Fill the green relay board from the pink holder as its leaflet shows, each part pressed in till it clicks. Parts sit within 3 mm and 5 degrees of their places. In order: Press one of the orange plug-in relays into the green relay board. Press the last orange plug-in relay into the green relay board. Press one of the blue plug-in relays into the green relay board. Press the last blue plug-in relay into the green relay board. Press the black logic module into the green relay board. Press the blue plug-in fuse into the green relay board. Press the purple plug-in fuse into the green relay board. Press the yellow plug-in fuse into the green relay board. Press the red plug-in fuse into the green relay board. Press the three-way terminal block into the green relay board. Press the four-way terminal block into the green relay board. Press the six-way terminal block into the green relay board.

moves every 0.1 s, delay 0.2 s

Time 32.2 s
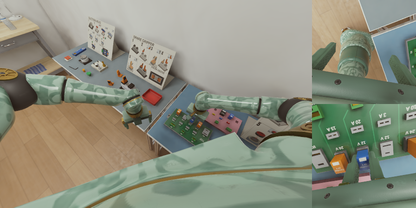C556 R559665330501600501422500563020e610576292 L476641311499600500596501529110e418548290

R500508499
R500504499
R500499499
R500498499
hold
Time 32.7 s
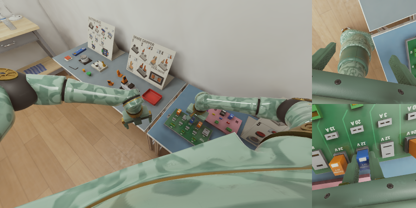C556 R559666330501600501422500563020e610577292 L476641311499600500596501529110e418548290

hold
R500498499500500500511
hold
hold
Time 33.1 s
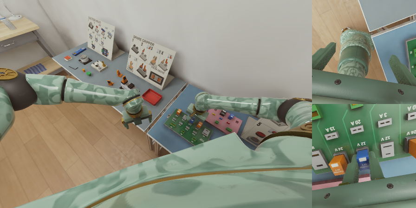C556 R559666329500600501422500563020e610577292 L476641310499600500596501529110e418548290

hold
R500497500
R500491500
R500480500500501500500
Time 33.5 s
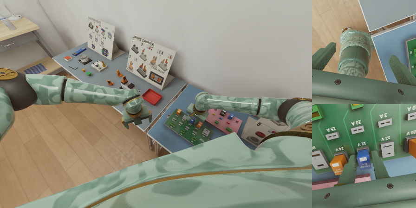C556 R559666329500600501422500563031e610577292 L476641310499600500596501529110e418548290

R502467500500504500500
R509462501500513500500
R520466502500526499500
R529477503500537499500
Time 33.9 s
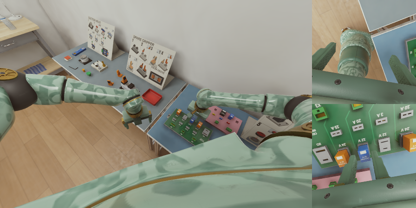C556 R559659329500600501423500564031e613572292 L476641310499600500596501529110e418548290

R536490504500543500500
R539498504500544500500
R540500505500545500500
R540500504500545500500
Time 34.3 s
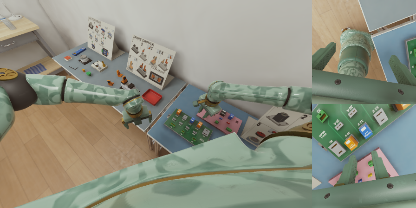C556 R568647330501600502457499590031e621561288 L476641310499600500596501529110e418548290

R540500504500545500500
R539500505500545500500
R539500505500545499500
R539499504500544499500
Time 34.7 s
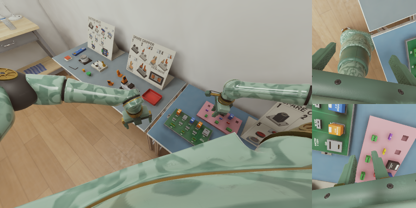C556 R588647333501600501531498595031e625553284 L476641310499600500596501529110e418548290

R540499504500544500500
R540500504500544500500
R539500505501545500500
R537504505501545500500
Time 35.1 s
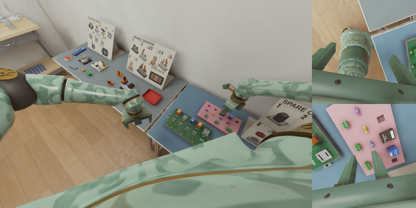C556 R605647335502600501584498554031e627548281 L476641310499600500596501529110e418548290

R534511504500544500500
R527521503500543500500
R517530502501543499500
R508530500501537499500
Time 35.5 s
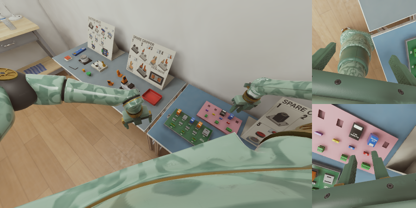C556 R622649337501600501599499489031e628548281 L476641310499600500596501529110e418548290

R503522500501526500500
R500512500500514500500
R499505500500505500500
hold
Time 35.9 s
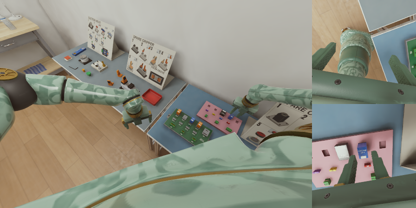C556 R627661337501600501579500439031e625557283 L476641310499600500596501529110e418548290

R500499499
R500499499
R500503500
R500510502
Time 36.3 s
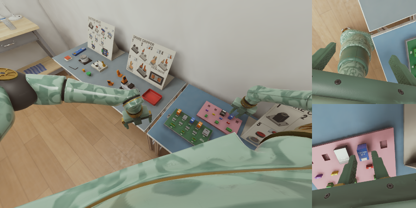C556 R627662337501600501576500435031e624559283 L476641310499600500596501529110e418548290

R500514502
R499516501500500499500
R500513500
R500507500
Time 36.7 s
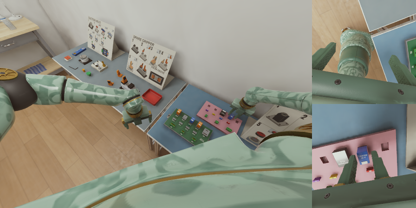C556 R627666338501600501576500435031e622562284 L476641310499600500596501529110e418548290

R500503499
hold
hold
R500499500500499500469
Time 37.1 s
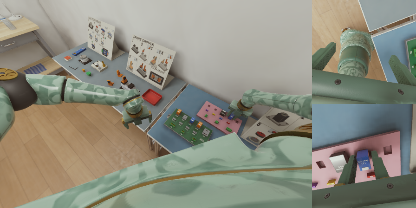C556 R627670338501600501576499435031e621566285 L476641310499600500596501529110e418548290

hold
R500499500500500500500
hold
hold
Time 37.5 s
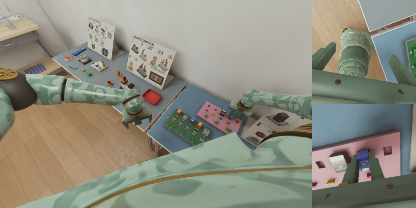C556 R627670338502600501577499436020e621566285 L476641310499600500596501529110e418548290

R500493499
R499486499
R496476499
R489469499
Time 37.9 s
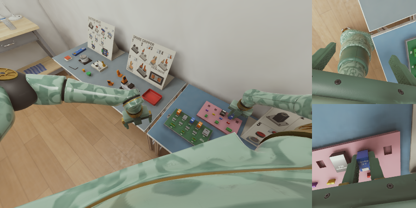C556 R627670338501600501576499436020e621565285 L476641310499600500596501529110e418548290

R474472499
R459480499
R450487499
R448491500
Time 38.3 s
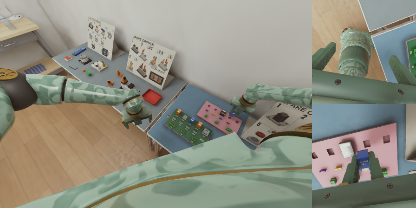C556 R621658338502600501576499436020e625555283 L476641310499600500596501529110e418548290

R447494499500499501500
R446496499
R446498499500499500500e489514513
R446499499e486518515
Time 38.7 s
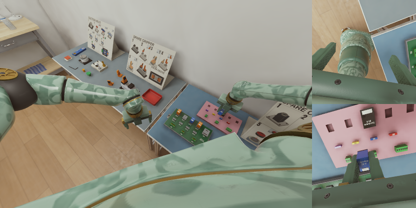C556 R602654338502600501576500436020e624556285 L476641310499600500596501529110e418548290

R446499499e483521515
R447500499499499501500
R447500499
R448503498500499500500
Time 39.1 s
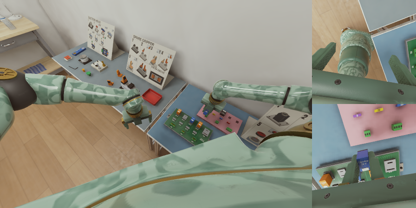C556 R578653337501600501577500436020e618564290 L476641310499600500596501529110e418547290

R457512499
R469521500
R482522499
R493516499501500501500
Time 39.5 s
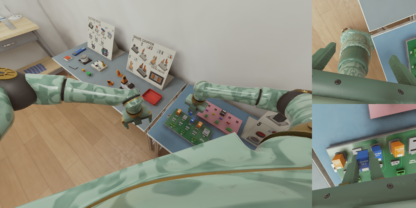C556 R554655337501600501578499437020e607574297 L476641310499600500596501529110e418548290

R499508500
hold
hold
hold
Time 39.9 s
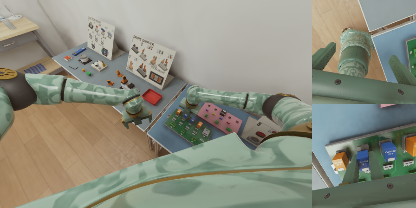C556 R549663337500600501578500437020e602579298 L476641310499600500596501529110e418548290

R500501499
R501504500
R501505500
R500504500
R500506500
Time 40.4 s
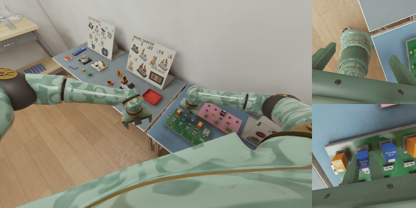C556 R549664337500600501578500437020e602580298 L476641310499600500596501529110e418548290

R500508500
R500510500
R500513500
hold
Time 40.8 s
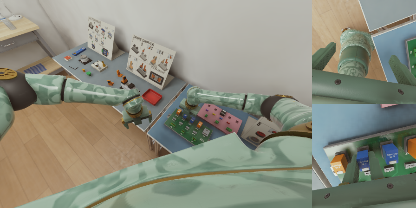C556 R549665338500600501578501437020e602580298 L476641311499600500596501529110e418548290

hold
R500503499
R500499499
R500498499
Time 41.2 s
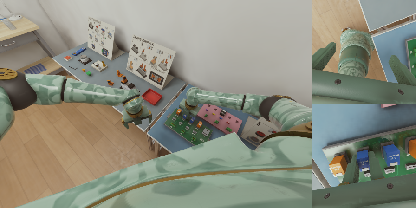C556 R549666338500600501578500437020e601581298 L476641311499600500596501529110e418548290

hold
hold
R500498499500500499511
hold
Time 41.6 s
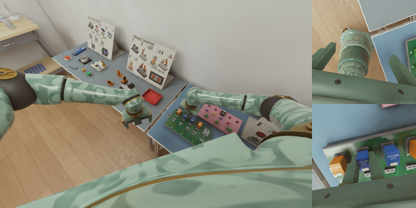C556 R549666337500600501578500437020e602581297 L476641310499600500596501529110e418547290

hold
R500499500
R500496500
R500490500
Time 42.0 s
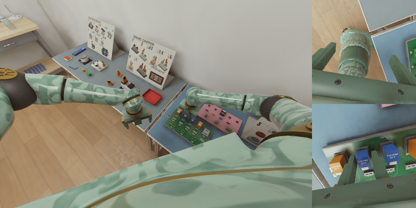C556 R549666337501600501578500437031e601581298 L476641310499600500596501529110e418548290

R503483500
R507476500
R519477502500500500509
R534485505
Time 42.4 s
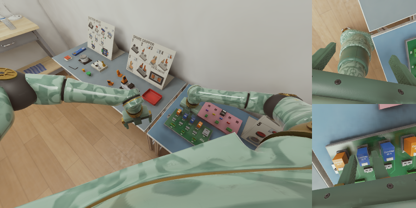C556 R550660337501600501578500437031e603579298 L476641310499600500596501529110e418548290

R545492506
R551497506
R552501506499501500500
R552502507
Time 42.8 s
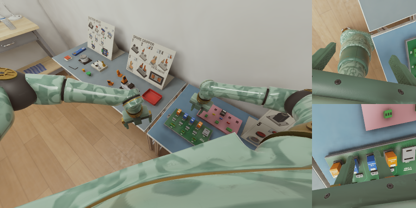C556 R566654339501600501578500437040e612570295 L476641310499600500596501529110e418548290

R552504506500501500500
R552505506
R552507507
R551510507
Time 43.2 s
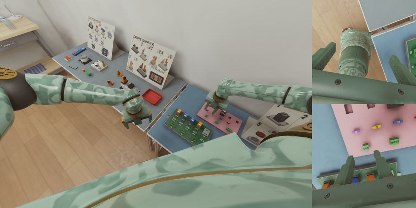C556 R589656342501600501577500436040e619563289 L476641310499600500596501529110e418548290

R548513506501501499500
R542516505
R531516504
R517515502
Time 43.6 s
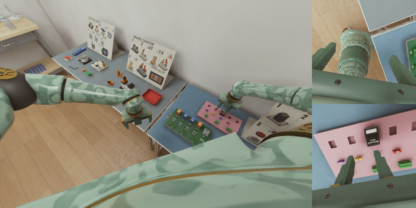C556 R610660345501600501577500436040e621562287 L476641310499600500596501529110e418548290

R507510500
hold
R500500500
hold
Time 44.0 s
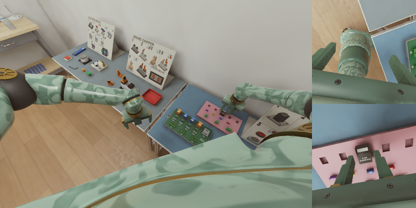C556 R617666346501600501577500436040e619566288 L476641310499600500596501529110e418548290

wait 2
R499505499500501500500
R499511499
R500512499
R500509500
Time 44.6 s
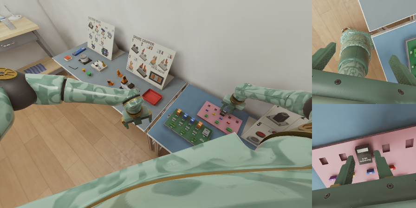C556 R617667346502600501576500435040e618567288 L476641310499600500596501529110e418548290

R499505500
R500502500500500500460
hold
hold
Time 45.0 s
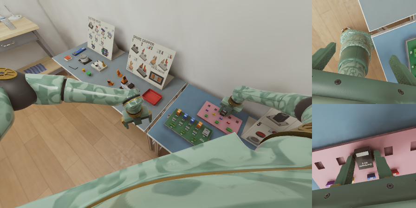C556 R617671346501600501576500435040e616570289 L476641310499600500596501529110e418548290

hold
R500498500
R500493500
R499486499500497500500
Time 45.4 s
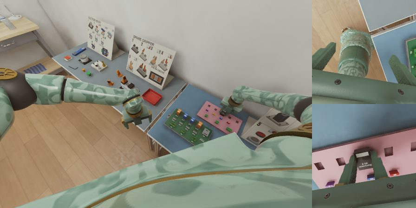C556 R617671346501600501576500435029e616571289 L476641310499600500596501529110e418548290

R496477496500485500500
R493471493500473500500
R489475489500463500500
R484484484499457501500
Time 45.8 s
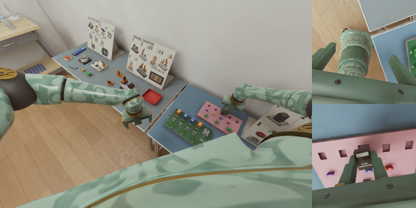C556 R616664345502600502585499447029e619566287 L476641310499600500596501529110e418548290

R480492481499455501500
R479497481500455500500
R478500480500455500500
R478500480500455500500
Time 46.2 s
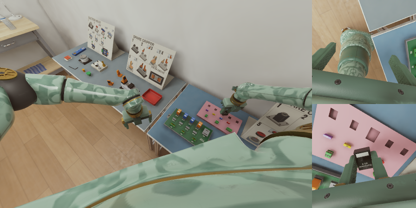C556 R609658338501600502600499509029e624558284 L476641310499600500596501529110e418548290

R479499480500455500500
R479499480500455500500
R479500480500455500500
R478501481500456500500
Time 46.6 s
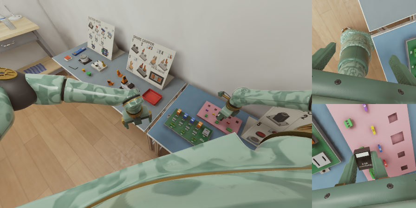C556 R599658330501600503571498570029e626555282 L476641310499600500596501529110e418548290

R478501480499456500500
R479502480499455500500
R479504480500455500500
R479505481500456500500
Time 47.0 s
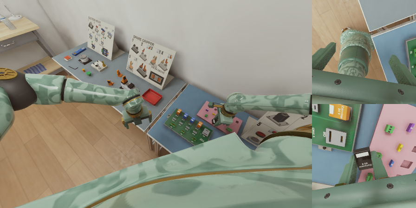C556 R590658322500600502511498599029e626555281 L476641310499600500596501529110e418548290

R479507481500455499500e496508504
R480509482500456499500
R486510488500465500500
R492510492500475500500
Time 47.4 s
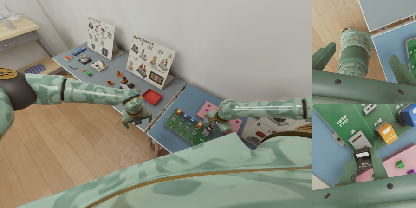C556 R581661314501600501446499584029e625558282 L476641310499600500596501529110e418548290

R497506496500487500500
R499502499500496500500
hold
hold
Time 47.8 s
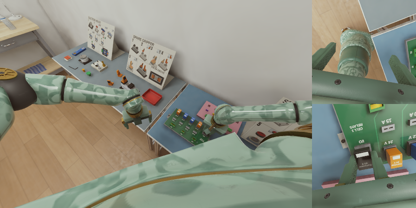C556 R578665311501600501422500563029e623562283 L476641310499600500596501529110e418548290

R500501501500500500500
R501503501
R500504501
R500504500
R500505500
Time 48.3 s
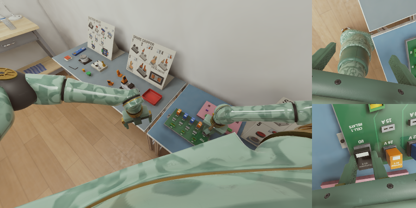C556 R578666311501600501422500563029e623562283 L476641310499600500596501529110e418548290

R500507499
R500509499
R500511499
hold
